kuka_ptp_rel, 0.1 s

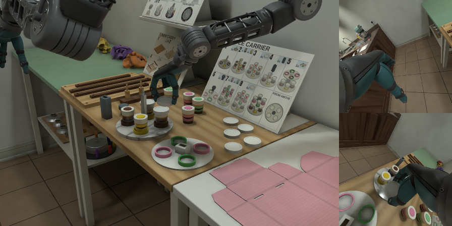R joints -23 31 -38 114 -26 -57 63, 293 -152 144, -1 0 -100, 100 -7 -1, 50, tips 15 12 124, 24 77 125, 6 78 125, -10 43 56. L joints 28 15 -32 82 8 -66 31, 632 148 282, 0 0 -100, -100 0 0, 96, tips 15 12 123, 21 -106 124, 4 -106 125, -13 -107 122. Torso joints 768. Base. Camera -246 750 551, 46 -79 -40, -87 -50 -1

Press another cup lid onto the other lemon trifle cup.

R: PTP_REL {A1 3.58, A2 0.47, A3 -1.08, A4 -1.59, A5 4.43, A6 1.51, A7 -4.17}
R: GRIP(35.0)
